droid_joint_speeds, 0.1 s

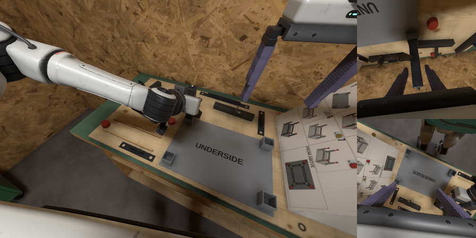R joints 131 39 -103 101 -57 98 -120, 405 -172 320, 0 0 -100, 0 100 0, 128. L joints 102 27 -112 120 -149 68 -81, 553 28 170, 80 -21 -56, 26 97 0, 54. Torso joints 356. Base. Head 9 49. Camera 147 12 507, 65 10 -75, 15 -99 0

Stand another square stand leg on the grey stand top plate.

[-0.05, 0.00, -0.04, -0.04, -0.05, -0.03, 0.03, 0.31, 0.04, 0.03, 0.02, 0.09, 0.04, 0.05, 0.00, 0.58, 0.000, 0.000, 0.000, 0.00, 0.00, 0.00]
